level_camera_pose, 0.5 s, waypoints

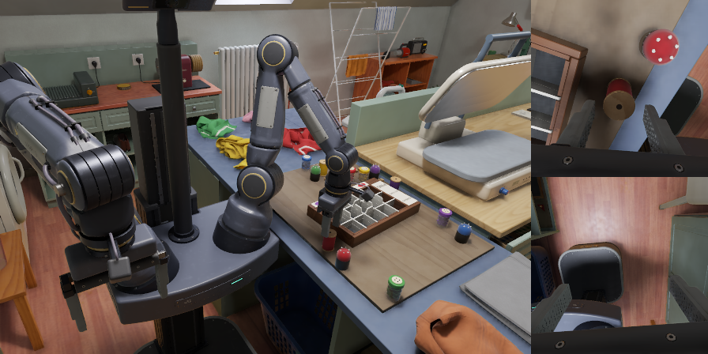R -196 461 402, 0 100 0, -84 0 -55, 110. L 217 658 872, 0 100 0, -62 0 -79, 54. Base. Camera 1598, 2 50 87, 100 -4 0
R451615350500600500416500445110 L554664468500600500438500421054 B500500500

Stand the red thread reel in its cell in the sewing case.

L554672468
